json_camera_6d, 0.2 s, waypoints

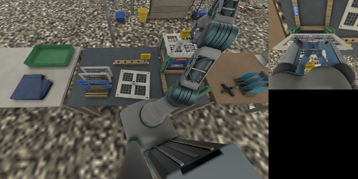R 435 -346 640, -1 44 90, -71 -63 31, 7, tips 0 -11 156, 11 0 156, 0 14 156, -14 0 156. Base. Camera 1534, 0 -44 -90
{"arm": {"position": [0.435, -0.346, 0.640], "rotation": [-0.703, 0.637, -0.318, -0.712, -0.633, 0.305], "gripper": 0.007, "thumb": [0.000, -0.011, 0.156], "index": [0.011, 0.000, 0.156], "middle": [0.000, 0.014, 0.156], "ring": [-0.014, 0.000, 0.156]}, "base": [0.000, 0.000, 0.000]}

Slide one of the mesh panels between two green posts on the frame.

{"arm": {"position": [0.438, -0.340, 0.659], "rotation": [-0.702, 0.640, -0.311, -0.712, -0.632, 0.307], "gripper": 0.000, "thumb": [0.000, 0.012, 0.140], "index": [-0.025, 0.001, 0.127], "middle": [-0.001, -0.023, 0.127], "ring": [0.023, 0.001, 0.127]}, "base": [0.000, 0.000, 0.000]}
